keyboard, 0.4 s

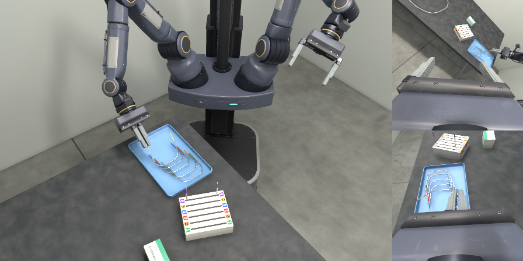R -183 905 790, 48 58 -65, -80 0 -59, 5. L 343 675 880, -50 63 -60, -86 -34 38, 110. Camera 991, -1 73 68, 100 1 0

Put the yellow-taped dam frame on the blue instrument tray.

R> a17 f46 w24 i8 j6 z15
